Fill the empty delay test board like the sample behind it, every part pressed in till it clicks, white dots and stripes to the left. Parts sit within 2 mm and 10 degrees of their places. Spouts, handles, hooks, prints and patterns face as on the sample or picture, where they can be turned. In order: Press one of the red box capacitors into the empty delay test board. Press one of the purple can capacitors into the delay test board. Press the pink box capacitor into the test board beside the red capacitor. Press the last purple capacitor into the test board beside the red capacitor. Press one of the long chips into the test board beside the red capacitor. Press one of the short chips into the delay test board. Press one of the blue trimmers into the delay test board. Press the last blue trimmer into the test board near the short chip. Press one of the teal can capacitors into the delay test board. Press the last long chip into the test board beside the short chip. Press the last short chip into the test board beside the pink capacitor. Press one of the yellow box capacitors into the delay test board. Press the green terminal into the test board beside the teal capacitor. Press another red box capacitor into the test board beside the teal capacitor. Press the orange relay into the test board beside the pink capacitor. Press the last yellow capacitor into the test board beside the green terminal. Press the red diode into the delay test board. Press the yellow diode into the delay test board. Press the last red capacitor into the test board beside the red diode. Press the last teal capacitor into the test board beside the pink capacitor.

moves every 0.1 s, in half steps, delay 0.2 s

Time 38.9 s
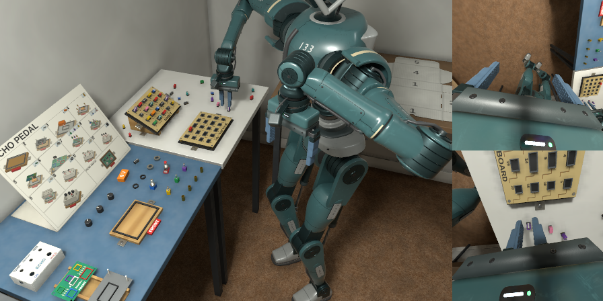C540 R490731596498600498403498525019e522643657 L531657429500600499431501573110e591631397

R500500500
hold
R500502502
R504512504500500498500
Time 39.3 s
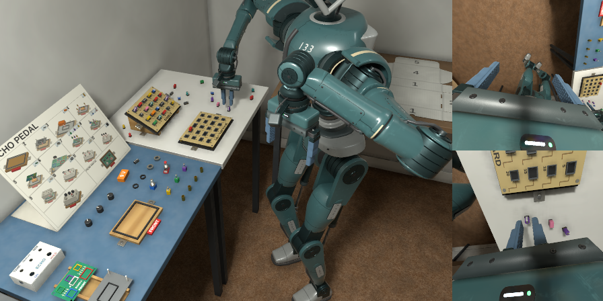C540 R491732598498600499403498526019e523642657 L531657429500600499431501573110e591631397

R505522507
R504526504498500498500
R502526502
R500522500
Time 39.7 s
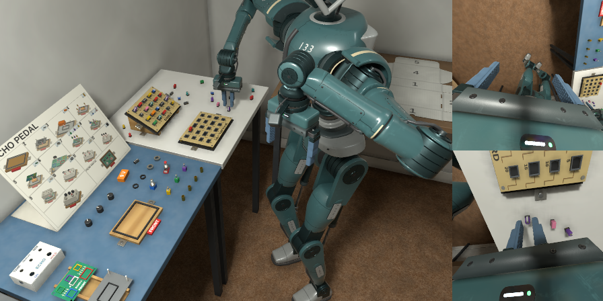C540 R492736599499600499403500526019e522643657 L531657429500600499431501573110e591631397

R500518500
hold
R500502500
hold
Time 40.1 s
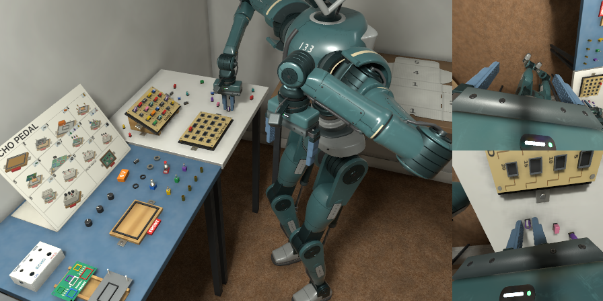C540 R492740599499600498403500526019e519643656 L531657429500600499431501573110e591631397

hold
R500500500500500500480
hold
hold
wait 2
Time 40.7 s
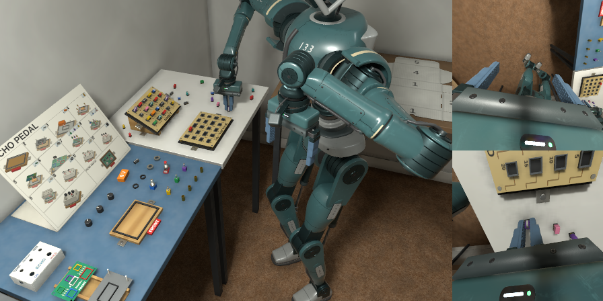C540 R492740599499600498403500526010e519643656 L531657429500600499431501573110e591631397

hold
R494492495
R487478485502502500500
R477468470
R466464455502502502500
R459468446502504502500
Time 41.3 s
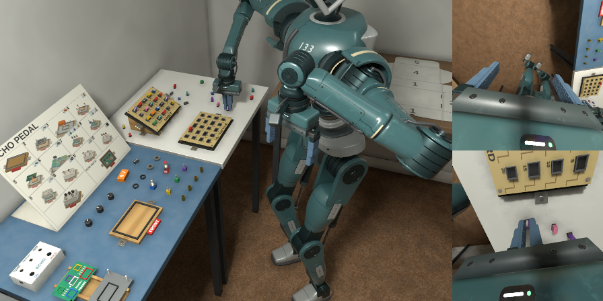C540 R490737597499600499404499527009e517643655 L531657429500600499431501573110e591631397

R457474444
R461482448500504500500
R468492457500504502500
R479500472
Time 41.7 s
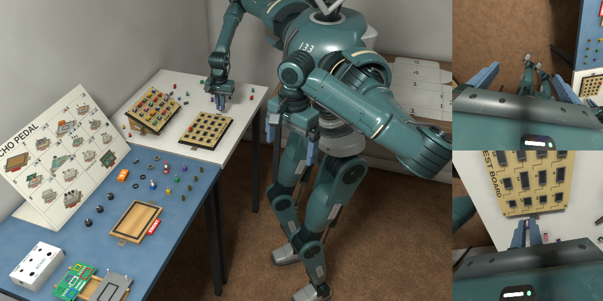C540 R482731586498600500404498529009e504644648 L531657429500600499431501573110e591631397

hold
hold
R500500500
hold
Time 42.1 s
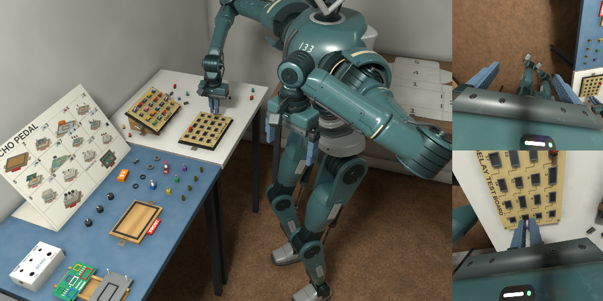C540 R478730582497600500405497530009e500644645 L531657429500600499431501573110e591631397

R502504500500502498500
R506510501498504496500
R506514501498504498500
R504516500
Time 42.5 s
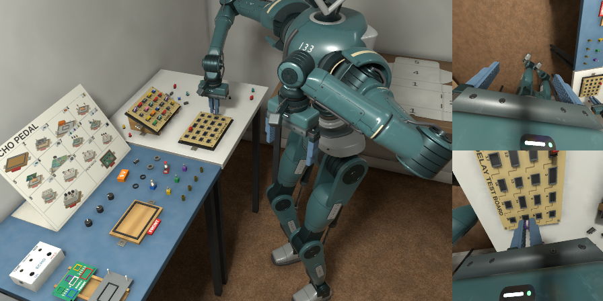C540 R478731582498600500405498531009e499644645 L531657429500600499431501573110e591631397

R502518500
R500518500
R500516500
R500516498
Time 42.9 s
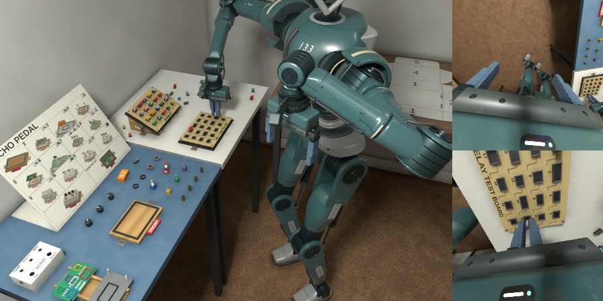C540 R479734582499600500405499533009e499645645 L531657429500600499431501573110e591631397

R500518500
R500526500
R500520500498500498500
R500508502
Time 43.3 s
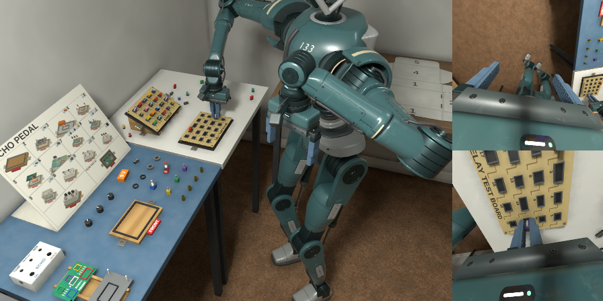C540 R479736581498600500405499532009e498646644 L531657429500600499431501573110e591631397

R500502502
R500500500
hold
hold
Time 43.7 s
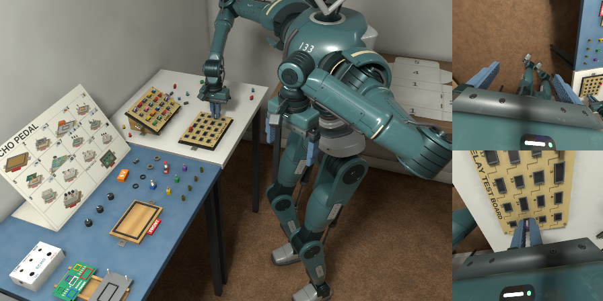C540 R479736581499600499405500532009e498646644 L531657429500600499431501573110e591631397

hold
R500500500500500500510
hold
hold
hold
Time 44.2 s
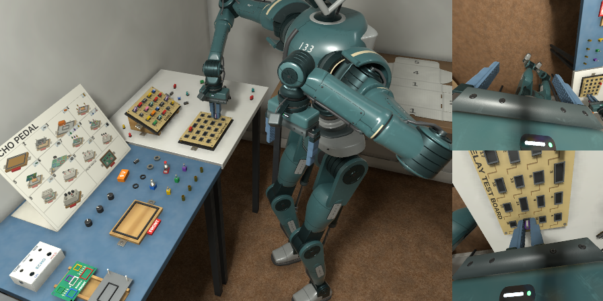C540 R479736581499600499405500532019e498646644 L531657429500600499431501573110e591631397

R500488502
R500464504500502500500
R499444516
R498436538502504500500
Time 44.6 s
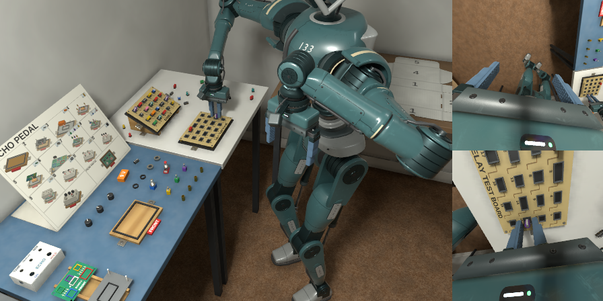C540 R479732582499600499406500533019e500645646 L531657429500600499431501573110e591631397

R498454562
R499488580
R498518586502500502500
R501538580
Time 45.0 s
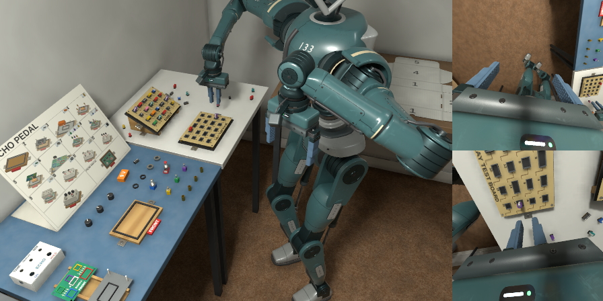C540 R478724593499600499406499534019e514642654 L531657429500600499431501573110e591631397

R500544566502502500500
R500542548502502500500
R499530528
R501514512
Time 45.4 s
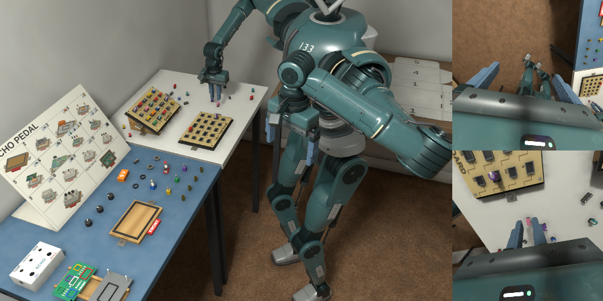C540 R478732608498600501406498535019e522642657 L531657429500600499431501573110e591631397

hold
hold
hold
R506512501498504500500
R512522501496506498500
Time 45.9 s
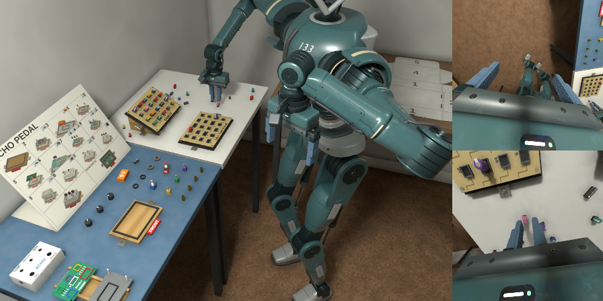C540 R478734609498600501406498535019e523642657 L531657429500600499431501573110e591631397

R510526501
R504522500
R500518500
R500514500
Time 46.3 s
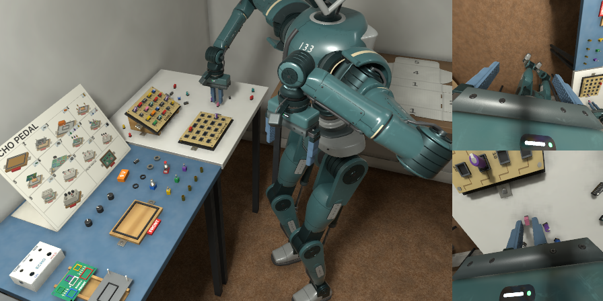C540 R480738609499600499407499538019e521642656 L531657429500600499431501573110e591631397

hold
hold
hold
R500500500500500500481
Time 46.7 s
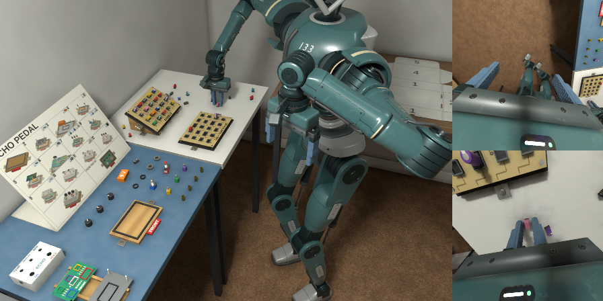C540 R480740609499600499407499538019e520643656 L531657429500600499431501573110e591631397

hold
hold
hold
hold
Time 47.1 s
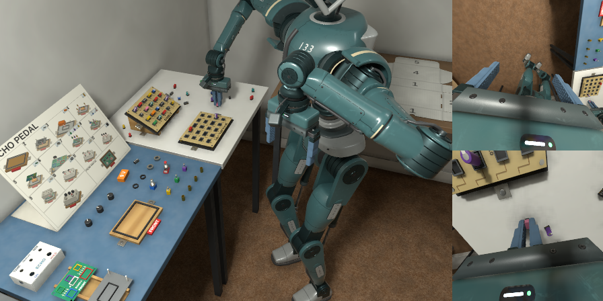C540 R480740609499600499407499538008e520643656 L531657429500600499431501573110e591631397

hold
R497490492
R490474475
R480464452
R470466429
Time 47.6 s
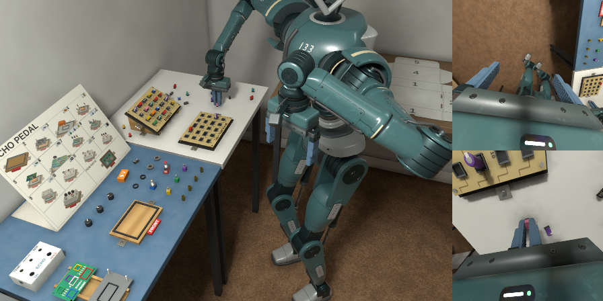C540 R479738607499600499407499538007e519643656 L531657429500600499431501573110e591631397

R464472410e421502467
R463478402e408500451
R461484402500500502500e409500443
R461490400
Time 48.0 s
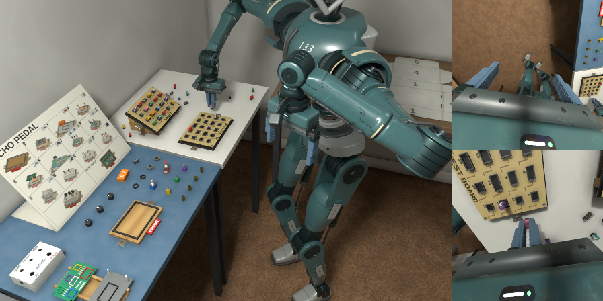C540 R472731590499600500407499538007e504643648 L531657429500600499431501573110e591631397

R461492402
R465496404500498500500
R469502419
R474506433
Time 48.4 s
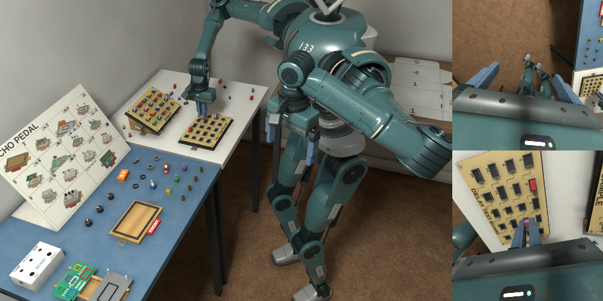C540 R464730569499600500407499537007e486644633 L531657429500600499431501573110e591631397

R484506456
R494504481
hold
hold
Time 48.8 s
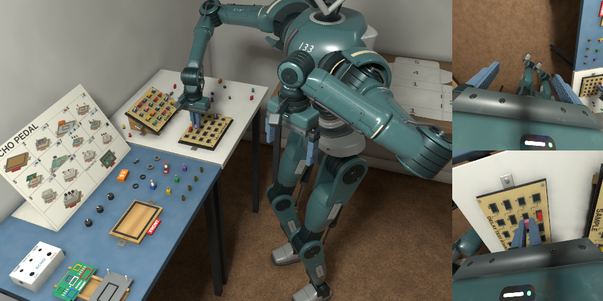C540 R460731559499600500407499537007e480646624 L531657429500600499431501573110e591631397

hold
hold
R502504500
R504510498498500498500
R504516498
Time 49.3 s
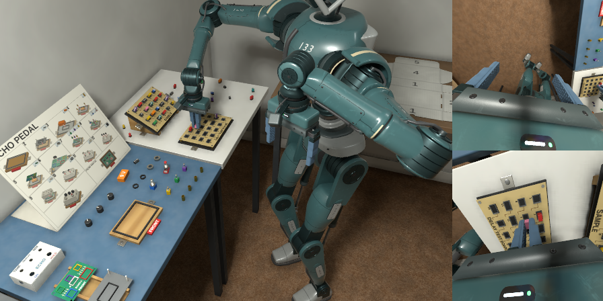C540 R460731559498600500407498537007e480646624 L531657429500600499431501573110e591631397

R502518500
R500516500
R500516500
R500518500
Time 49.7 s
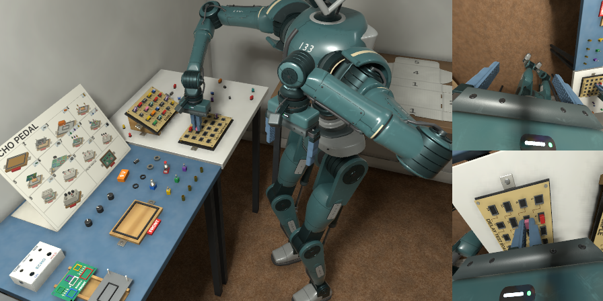C540 R461735559499600499407500537007e480648624 L531657429500600499431501573110e591631397

R500518500e497502494
R500524500
R500530500
R500516500
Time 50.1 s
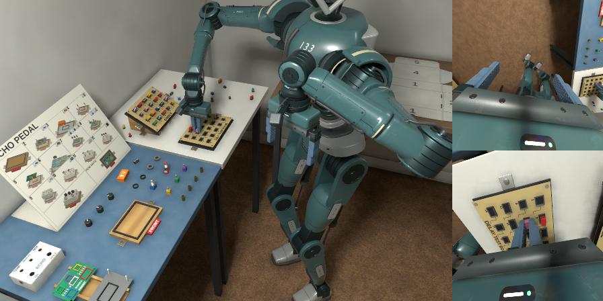C540 R461736559499600499407499537007e479648623 L531657429500600499431501573110e591631397

R500502500
R500500500
hold
hold
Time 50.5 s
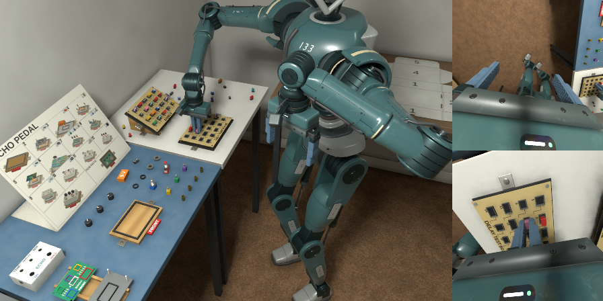C540 R461736559500600499407500537007e479648623 L531657429500600499431501573110e591631397

hold
R500498500500500500513
hold
hold
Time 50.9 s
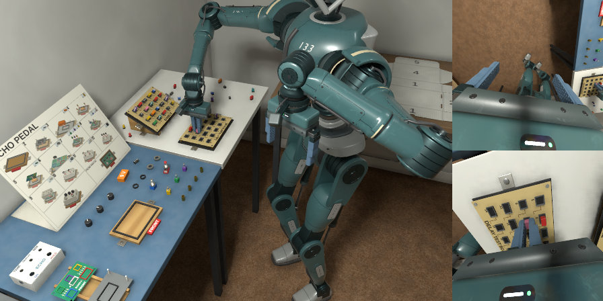C540 R461736559499600499407500537009e479648623 L531657429500600499431501573110e591631397

hold
R498496500
R499474506
R502450516500498500500
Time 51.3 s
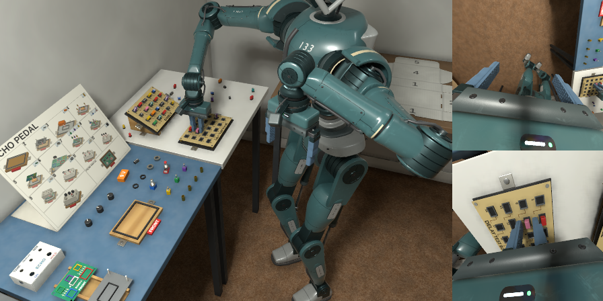C540 R461735559499600499407500537020e479648623 L531657429500600499431501573110e591631397

R508442545
R511446573500498500500
R515464594500496500500
R517482602502496500500
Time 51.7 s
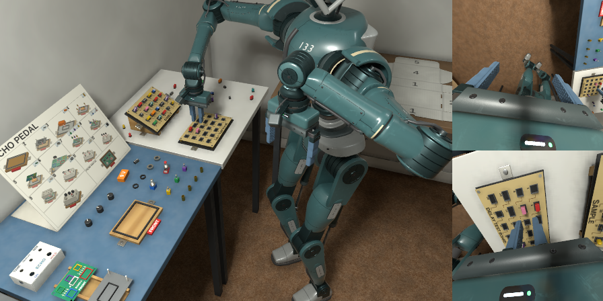C540 R462724568499600499407499536020e486643634 L531657429500600499431501573110e591631397

R518500608502496500500
R518510608502496500500
R520520606502496500500
R520524604502496500500
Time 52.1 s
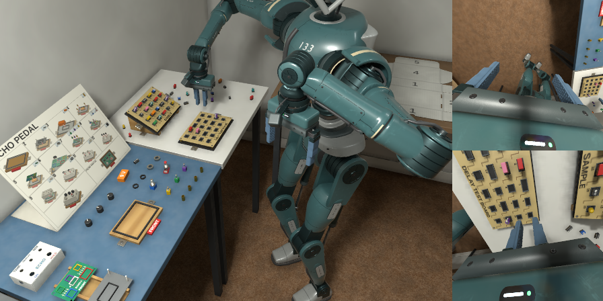C540 R466723590498600500406499533020e505642649 L531657429500600499431501573110e591631397

R517528600
R515532594502498500500
R513530574502496502500
R509528555
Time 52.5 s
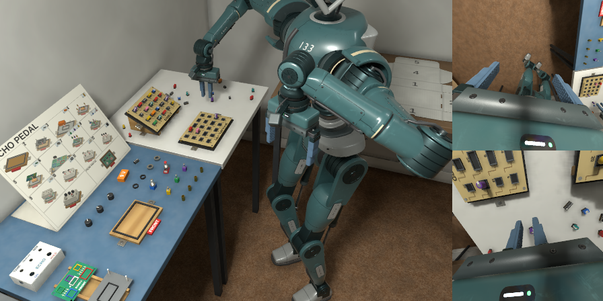C540 R470729612498600500405498531020e520641656 L531657429500600499431501573110e591631397

R505516529
R501506508
R500500500
hold
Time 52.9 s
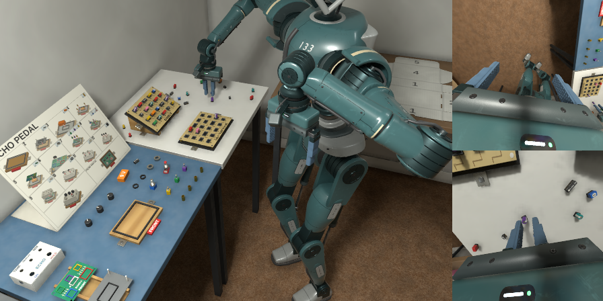C540 R471733619497600501404497529020e524641657 L531657429500600499431501573110e591631397

R502502500
R508510501498500498500
R514520501496500496500
R510524501
R504526500
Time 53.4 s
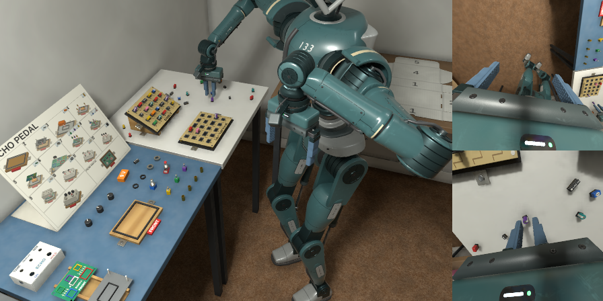C540 R473735619499600499404499530020e524641657 L531657429500600499431501573110e591631397

R500522500
R500518500
hold
hold
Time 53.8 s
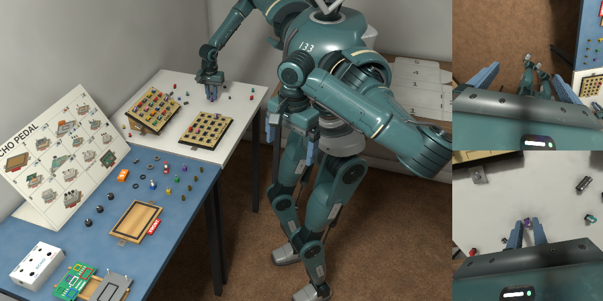C540 R474740619499600499404499530020e522642657 L531657429500600499431501573110e591631397

hold
R500500500500500500479
hold
hold
hold
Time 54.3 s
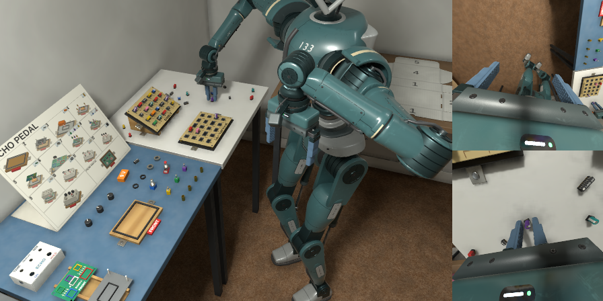C540 R474740619499600499404499530011e522642657 L531657429500600499431501573110e591631397

hold
hold
R497494492500494500500
R492484477500484500500
R484478458500472500500
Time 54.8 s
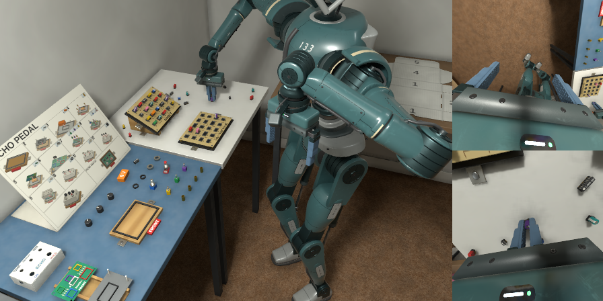C540 R474740619499600499404499529009e521642656 L531657429500600499431501573110e591631397

R479478440500464500500
R477480428500462500500
R473482423500460500500e436504474
R473484423500460500500e433498468
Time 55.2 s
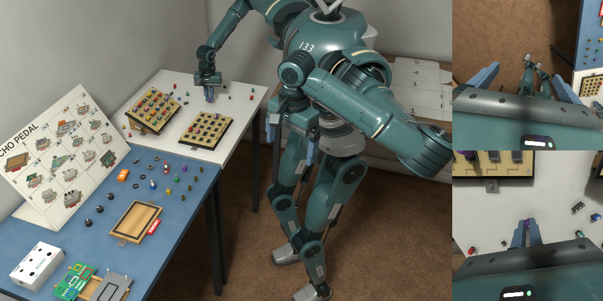C540 R470735609499600499400499508009e514643654 L531657429500600499431501573110e591631397

R471484423500460500500
R473486423500460500500
R471486421500460500500
R471488421500460500500
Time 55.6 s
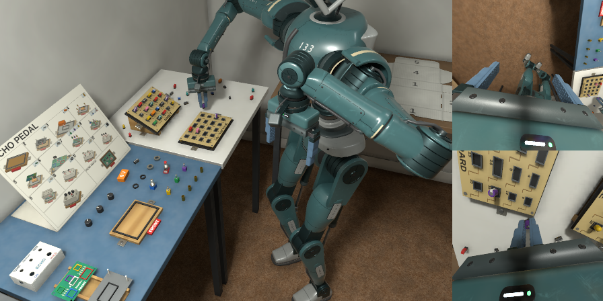C540 R465732595499600499402499482009e503642648 L531657429500600499431501573110e591631397

R471490421500460500500
R473492421500460502500
R471492421500460502500
R471494421500460500500
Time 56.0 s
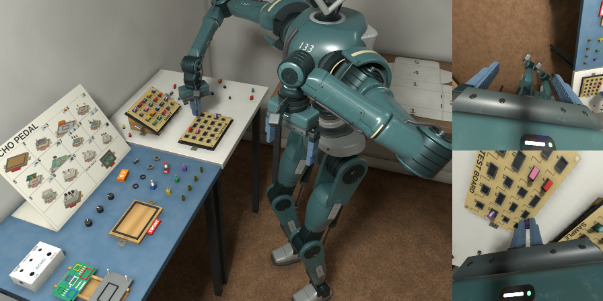C540 R458730576499600500414499450009e487643634 L531657429500600499431501573110e591631397

R473498423500460500500
R476504433500464502500
R483510450500470500500e472500451
R489512469500478500500
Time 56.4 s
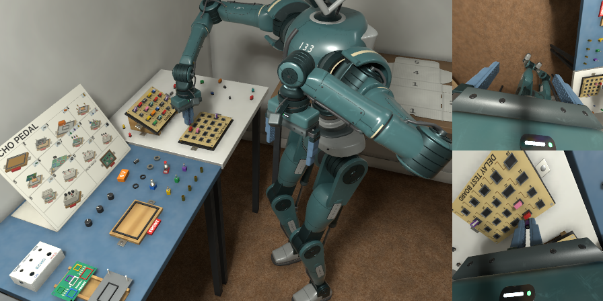C540 R452729559499600500432499426009e477643620 L531657429500600499431501573110e591631397

hold
hold
hold
R500500500
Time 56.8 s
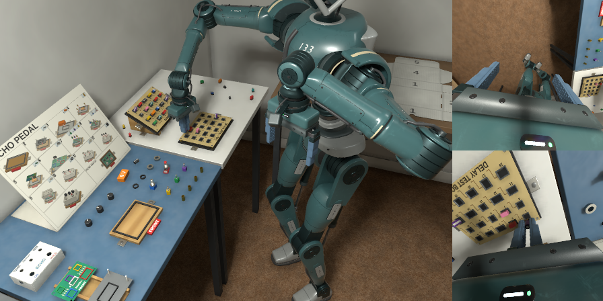C540 R450730554498600500443499418009e475643616 L531657429500600499431501573110e591632397

R502504498
R504508498498502498500
R504512500
R502516500
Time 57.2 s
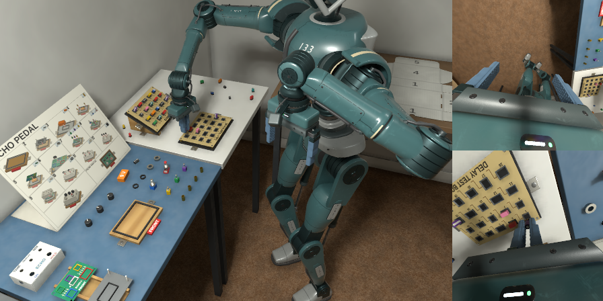C540 R450731554498600500442499418009e475644616 L531657429500600499431501573110e591632397

R500518500
R500518500
R500518500
R500520500
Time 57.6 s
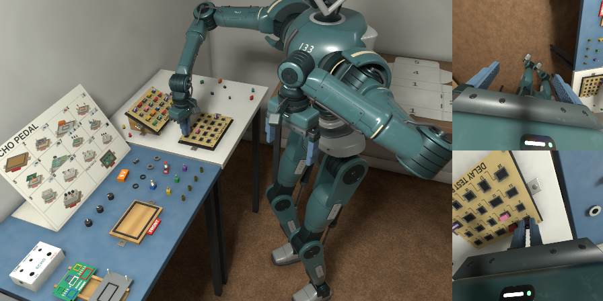C540 R450734554499600499442499419009e475646615 L531657429500600499431501573110e591632397

R500522500
R500532500
R500528500
R500510500
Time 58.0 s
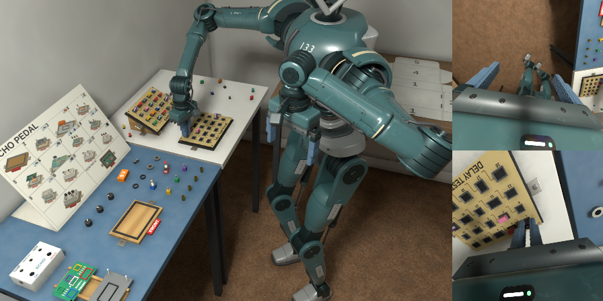C540 R450735554499600500442499419009e474646615 L531657429500600499431501573110e591631397

R500500500
hold
hold
hold
